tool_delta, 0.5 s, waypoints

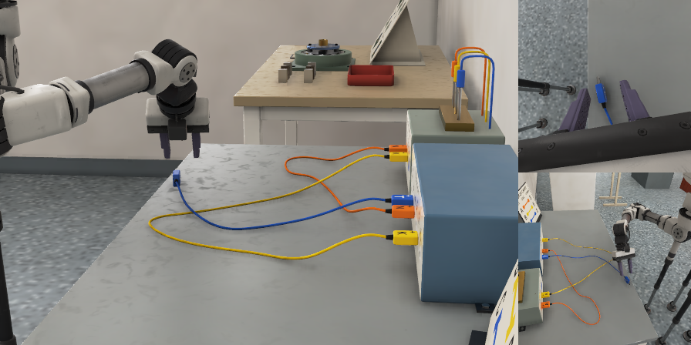R -154 383 1472, -2 83 56, 100 1 3, 44. Camera 452, 0 28 96, 100 2 0

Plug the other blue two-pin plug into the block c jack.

R484503529502499497489
